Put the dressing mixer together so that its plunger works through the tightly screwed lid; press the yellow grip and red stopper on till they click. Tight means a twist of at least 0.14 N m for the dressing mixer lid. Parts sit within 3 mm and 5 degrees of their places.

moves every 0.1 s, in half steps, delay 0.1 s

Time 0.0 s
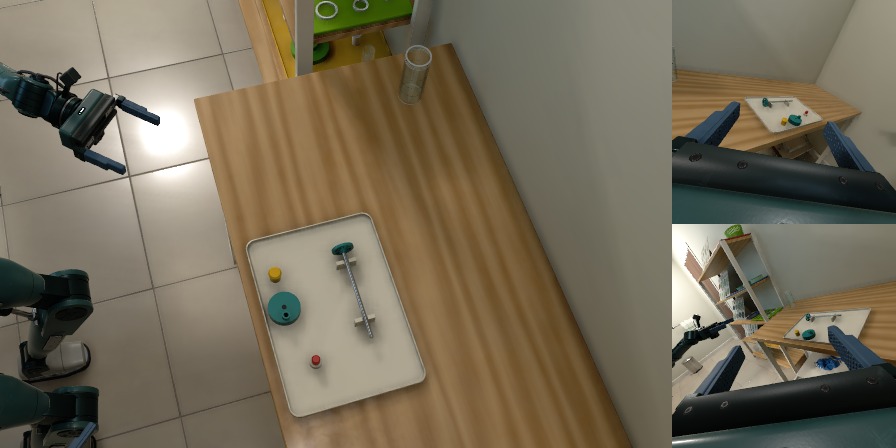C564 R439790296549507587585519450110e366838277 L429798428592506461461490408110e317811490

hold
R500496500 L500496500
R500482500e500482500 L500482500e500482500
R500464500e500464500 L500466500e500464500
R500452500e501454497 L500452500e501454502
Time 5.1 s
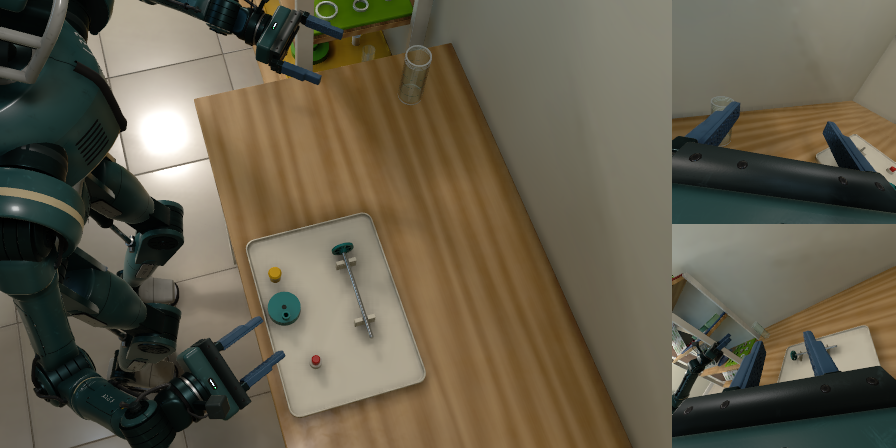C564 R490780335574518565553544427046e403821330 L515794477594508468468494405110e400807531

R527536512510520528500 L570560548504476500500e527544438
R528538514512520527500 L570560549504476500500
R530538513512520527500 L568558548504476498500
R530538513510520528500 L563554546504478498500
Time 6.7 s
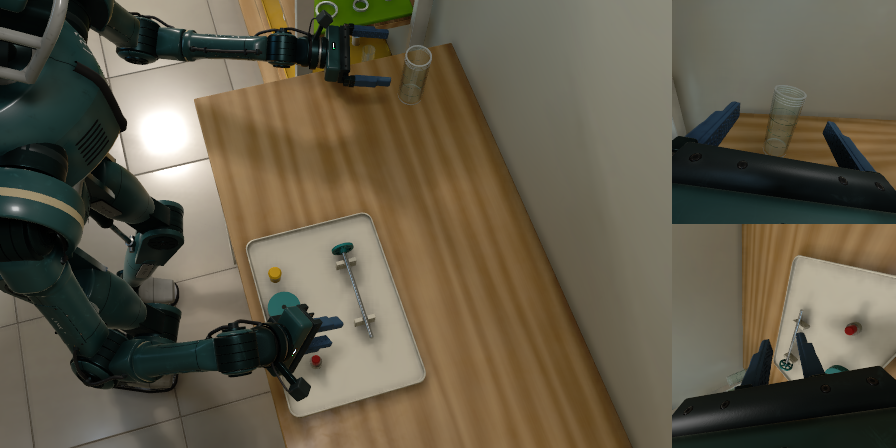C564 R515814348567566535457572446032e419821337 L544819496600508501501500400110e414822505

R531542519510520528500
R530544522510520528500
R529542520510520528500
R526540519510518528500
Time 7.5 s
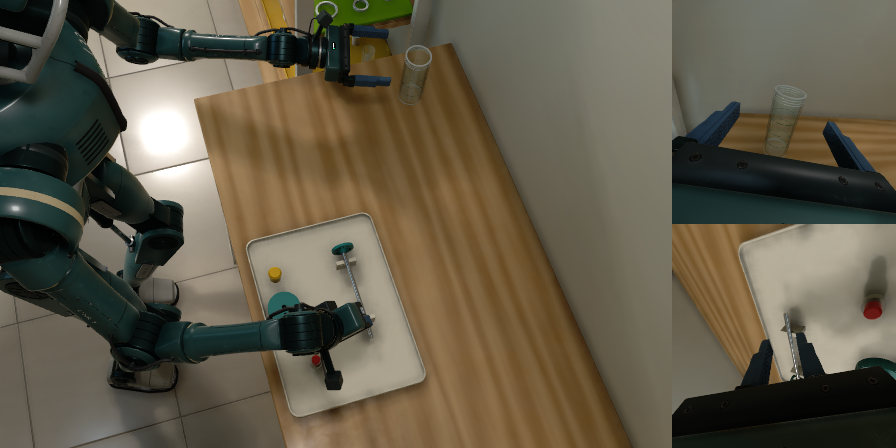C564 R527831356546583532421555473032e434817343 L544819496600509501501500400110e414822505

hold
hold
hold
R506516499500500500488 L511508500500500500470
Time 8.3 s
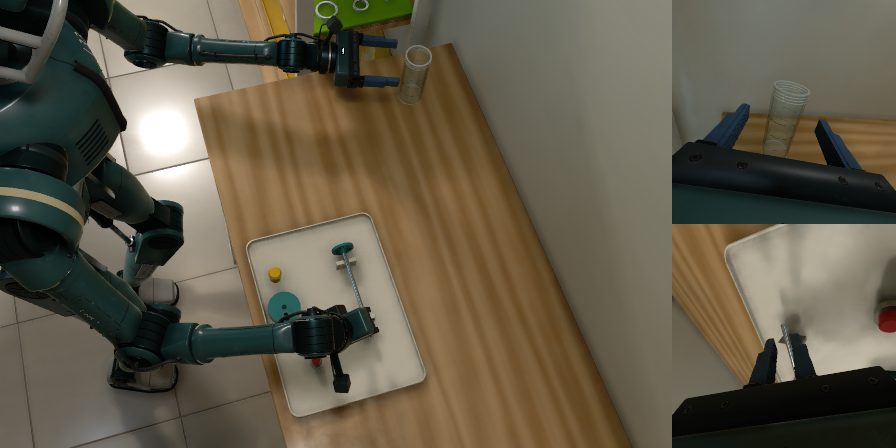C564 R531838356544584532419553475020e435816343 L550823495600508501501500400082e419821502

R512526508 L547520497
R512522508 L546512499
R510518507500502500500 L545508502
R506512504 L540506502
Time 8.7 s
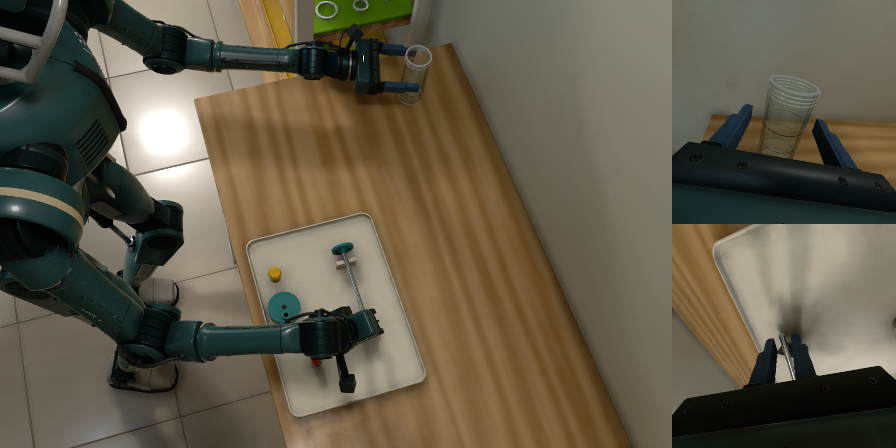C564 R533844358545584532419553475020e436816344 L561827495600508501501500400080e429819497

L531504501
L516500502
L504500500
hold
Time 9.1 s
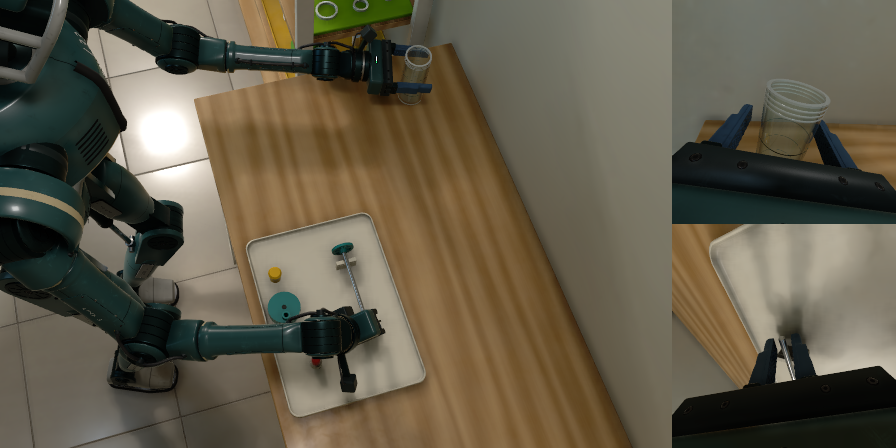C564 R534845358545584532419553476020e436816345 L566828495600508501501500400080e436816495

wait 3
R499500503500500500496 L499500498500500500482
R500502504500500500480 L499498498500500500460
R500502504e499500494 L499498498500500500460
L498500501500500500460
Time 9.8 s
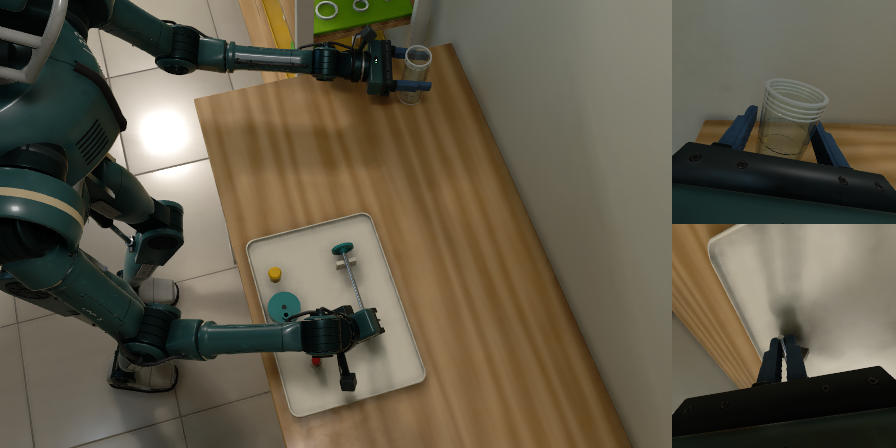C564 R534845359545584532419553476007e436817345 L566828494600509501501500400063e436816495

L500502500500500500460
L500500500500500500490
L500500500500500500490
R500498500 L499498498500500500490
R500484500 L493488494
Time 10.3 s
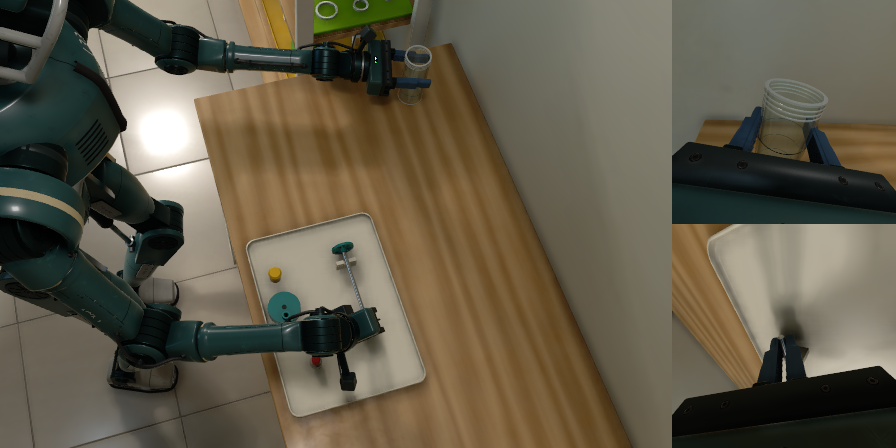C564 R534845359545584532419553476006e436817344 L566828494600509501501500400053e436816495

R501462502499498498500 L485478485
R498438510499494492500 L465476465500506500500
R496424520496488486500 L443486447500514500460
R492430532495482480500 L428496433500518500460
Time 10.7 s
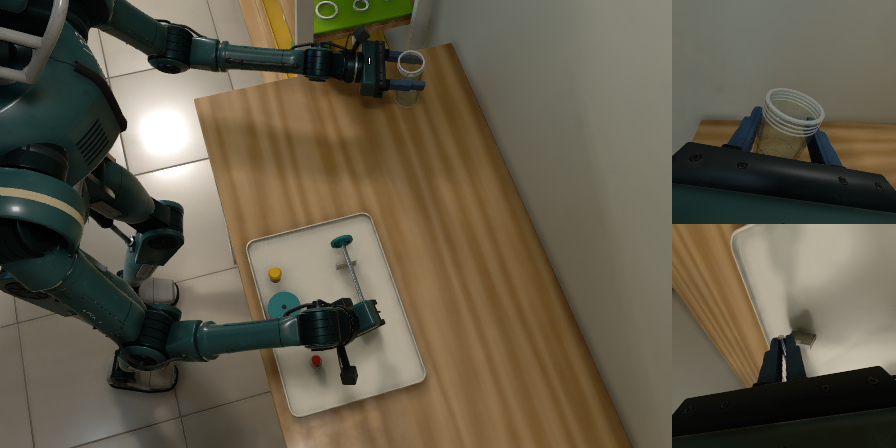C564 R533836360547582532421555473006e437816343 L561824489600509498498500400056e432818497

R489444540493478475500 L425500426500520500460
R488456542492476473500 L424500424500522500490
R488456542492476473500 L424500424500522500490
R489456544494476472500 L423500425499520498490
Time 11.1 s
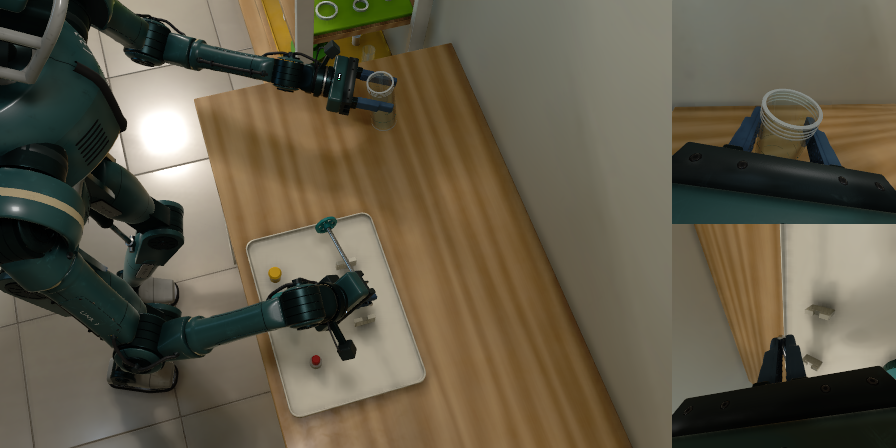C564 R531824369556575536438566458006e434817342 L544824474598509483483501401053e419821503

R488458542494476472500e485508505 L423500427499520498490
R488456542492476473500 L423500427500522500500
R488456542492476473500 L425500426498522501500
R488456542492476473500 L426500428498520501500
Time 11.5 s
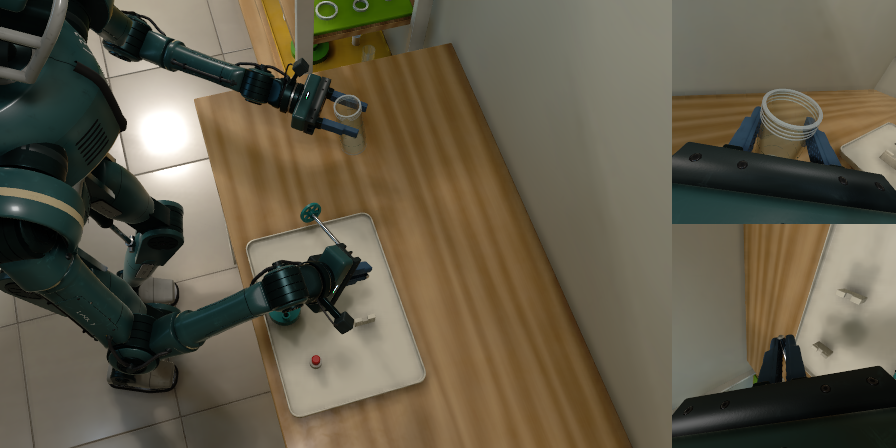C564 R528815378563565542461574445006e431818342 L528824458595509469469500405053e408822507

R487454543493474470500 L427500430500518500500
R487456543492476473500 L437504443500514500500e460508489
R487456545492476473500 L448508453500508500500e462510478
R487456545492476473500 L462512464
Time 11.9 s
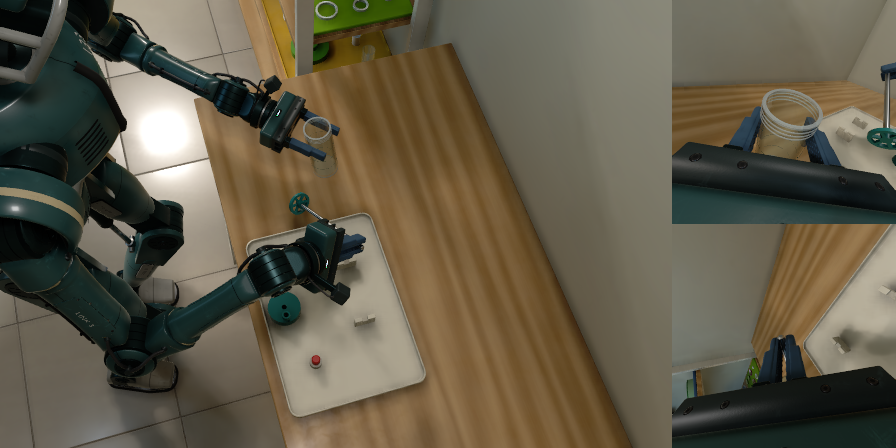C564 R526805387567554551488575435006e430819341 L514824445590508458458500409053e400823507

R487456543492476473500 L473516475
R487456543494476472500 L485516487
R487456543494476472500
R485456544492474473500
